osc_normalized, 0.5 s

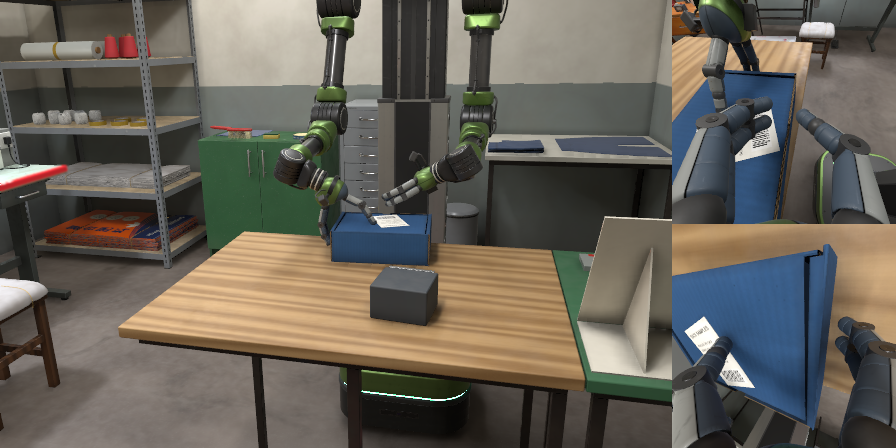R 528 -101 867, -2 43 -90, 5 -90 -43, 117, tips 0 -68 145, 12 66 146, -12 66 147. L 413 -11 930, 20 -87 -45, -98 -16 -14, 26, tips 0 22 146, 12 -21 146, -12 -21 147. Base. Camera 1974 222 1344, -93 -23 -30, -23 97 -2

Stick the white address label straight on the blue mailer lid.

[-0.003, -0.091, 0.115, 0.000, 0.000, 0.000, -0.68, 0.000, 0.000, 0.000, 0.000, 0.000, 0.000, 0.000, 0.000, 0.000, 0.111, 0.029, -0.024, 0.084, 0.053, 0.293, -0.06, 0.000, 0.126, 0.000, 0.000, -0.127, 0.000, 0.000, -0.132, -0.001, 0.000, 0.000, 0.000]
